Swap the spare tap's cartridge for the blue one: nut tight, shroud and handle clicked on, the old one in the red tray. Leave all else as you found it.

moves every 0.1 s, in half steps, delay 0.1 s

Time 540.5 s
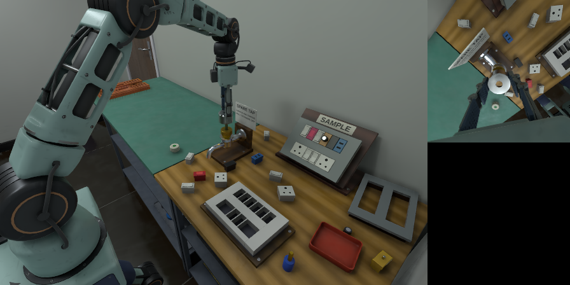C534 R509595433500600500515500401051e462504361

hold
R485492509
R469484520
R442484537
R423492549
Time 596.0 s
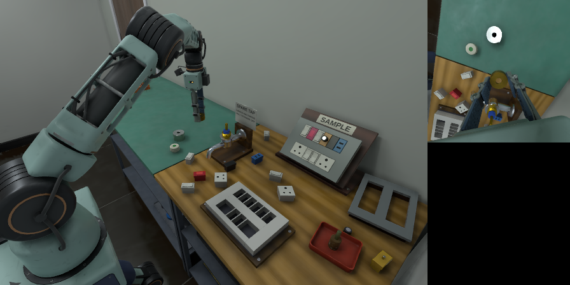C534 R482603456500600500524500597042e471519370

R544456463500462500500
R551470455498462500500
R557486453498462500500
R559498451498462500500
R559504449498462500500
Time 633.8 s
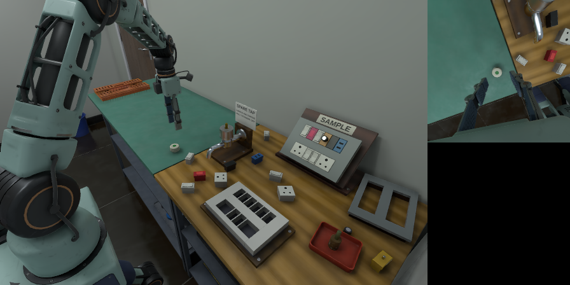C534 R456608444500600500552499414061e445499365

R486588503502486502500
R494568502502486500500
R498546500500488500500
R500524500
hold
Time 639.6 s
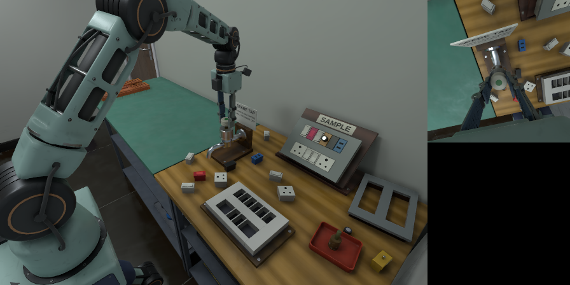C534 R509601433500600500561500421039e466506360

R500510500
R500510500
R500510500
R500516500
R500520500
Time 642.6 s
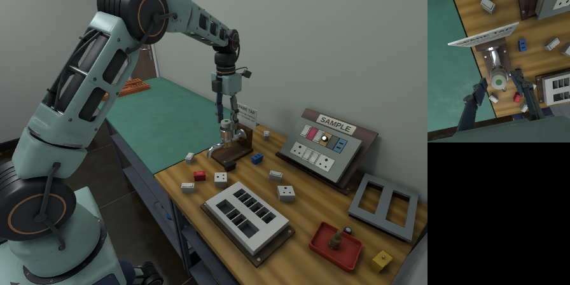C534 R509602433500600500561500421066e466506361

R498444498
R494428494
R483422481
R474430462
R465442450
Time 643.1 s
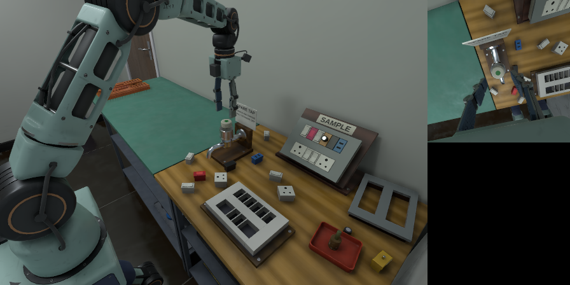C534 R508587431500600501561501421066e462501357

R461456448
R468470458
R480480471
R489490485
hold
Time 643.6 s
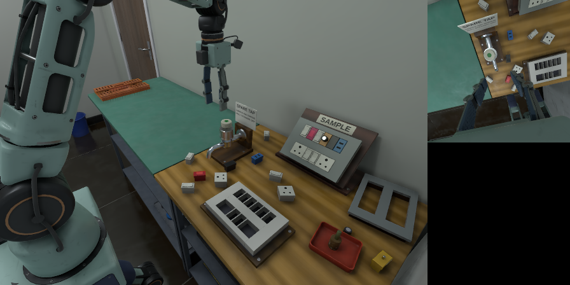C534 R499575420500600501561501421066e453491345

hold
hold
hold
hold
hold
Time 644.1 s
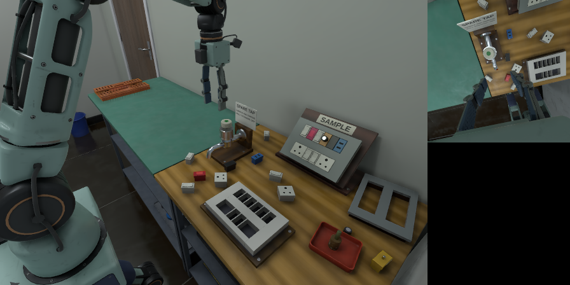C534 R499575419500600500561500421066e453490345

hold
hold
hold
hold
hold
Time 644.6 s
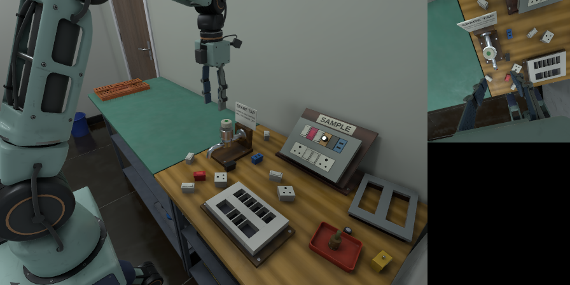C534 R499575419500600500561500421066e453491345

done
